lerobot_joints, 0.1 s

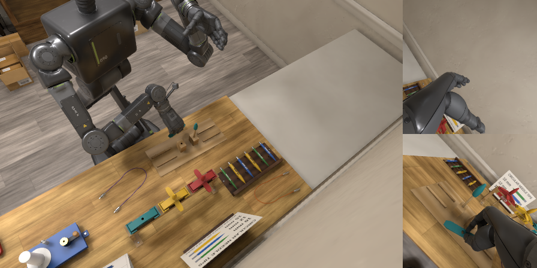R joints 48 14 -76 109 13 -99 80, 403 23 78, 1 0 -100, 100 -4 1, 0, tips 15 37 123, 16 56 124, 7 45 63, -10 42 57, -22 42 51. L joints 62 15 -10 134 30 -96 114, 442 101 589, 51 -86 1, -86 -51 4, 96, tips 15 12 123, 21 -106 124, 4 -106 125, -13 -107 122, -28 -104 102. Torso joints 365. Base. Camera 801 -465 1142, -24 45 -86, 78 61 10
{"right_j1.pos": 48.3, "right_j2.pos": 13.7, "right_j3.pos": -76.0, "right_j4.pos": 108.8, "right_j5.pos": 13.4, "right_j6.pos": -99.4, "right_j7.pos": 79.8, "right_grip.pos": 0, "right_thumb_x.pos": 15.3, "right_thumb_y.pos": 37.4, "right_thumb_z.pos": 123.3, "right_index_x.pos": 16.3, "right_index_y.pos": 56.0, "right_index_z.pos": 124.5, "right_middle_x.pos": 6.7, "right_middle_y.pos": 45.1, "right_middle_z.pos": 62.8, "right_ring_x.pos": -10.3, "right_ring_y.pos": 41.8, "right_ring_z.pos": 56.8, "right_little_x.pos": -21.9, "right_little_y.pos": 41.7, "right_little_z.pos": 51.3, "left_j1.pos": 61.7, "left_j2.pos": 15.0, "left_j3.pos": -10.4, "left_j4.pos": 134.2, "left_j5.pos": 29.6, "left_j6.pos": -96.0, "left_j7.pos": 114.1, "left_grip.pos": 100, "left_thumb_x.pos": 15.0, "left_thumb_y.pos": 12.0, "left_thumb_z.pos": 123.1, "left_index_x.pos": 21.1, "left_index_y.pos": -105.6, "left_index_z.pos": 124.2, "left_middle_x.pos": 4.0, "left_middle_y.pos": -106.2, "left_middle_z.pos": 125.3, "left_ring_x.pos": -12.6, "left_ring_y.pos": -106.9, "left_ring_z.pos": 121.5, "left_little_x.pos": -28.2, "left_little_y.pos": -104.4, "left_little_z.pos": 102.2, "t1.pos": 365.3, "forward.pos": 0.0, "left.pos": 0.0, "turn_left.pos": 0.0}

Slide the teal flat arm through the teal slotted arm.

{"right_j1.pos": 50.4, "right_j2.pos": 23.0, "right_j3.pos": -75.2, "right_j4.pos": 117.2, "right_j5.pos": 21.0, "right_j6.pos": -90.2, "right_j7.pos": 68.1, "right_grip.pos": 0, "right_thumb_x.pos": 16.3, "right_thumb_y.pos": 45.6, "right_thumb_z.pos": 120.4, "right_index_x.pos": 17.5, "right_index_y.pos": 48.4, "right_index_z.pos": 121.6, "right_middle_x.pos": 6.7, "right_middle_y.pos": 45.1, "right_middle_z.pos": 62.6, "right_ring_x.pos": -10.5, "right_ring_y.pos": 42.0, "right_ring_z.pos": 56.7, "right_little_x.pos": -21.3, "right_little_y.pos": 40.9, "right_little_z.pos": 51.7, "left_j1.pos": 61.5, "left_j2.pos": 15.0, "left_j3.pos": -10.4, "left_j4.pos": 134.2, "left_j5.pos": 29.6, "left_j6.pos": -95.9, "left_j7.pos": 114.1, "left_grip.pos": 100, "left_thumb_x.pos": 15.0, "left_thumb_y.pos": 11.9, "left_thumb_z.pos": 123.1, "left_index_x.pos": 21.1, "left_index_y.pos": -105.6, "left_index_z.pos": 124.2, "left_middle_x.pos": 4.0, "left_middle_y.pos": -106.2, "left_middle_z.pos": 125.3, "left_ring_x.pos": -12.6, "left_ring_y.pos": -106.9, "left_ring_z.pos": 121.5, "left_little_x.pos": -28.2, "left_little_y.pos": -104.3, "left_little_z.pos": 102.2, "t1.pos": 366.3, "forward.pos": -0.1, "left.pos": 0.2, "turn_left.pos": 0.0}
